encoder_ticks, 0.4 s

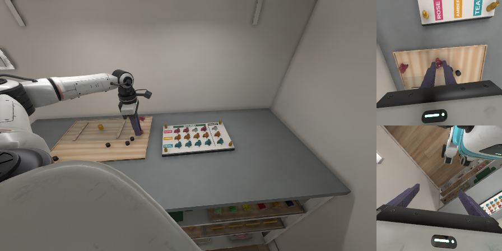R joints -8 136 52 107 -34 102 -130, 293 -231 383, 0 0 -100, 0 100 0, 128. L joints 80 93 -89 89 -89 82 -43, 347 594 28, 0 0 -100, -62 -79 0, 23. Torso joints 326. Base. Head 43 39. Camera 133 58 486, 57 53 -63, 68 -73 0
1953,3597,2634,3267,1665,3213,565,128,2963,3107,1037,3056,1035,2978,1564,23,326,0,0,2048,2537,2492

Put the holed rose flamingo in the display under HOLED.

1953,3597,2634,3267,1665,3213,565,128,2985,3101,1077,3063,1031,3038,1588,0,326,0,0,2048,2537,2492
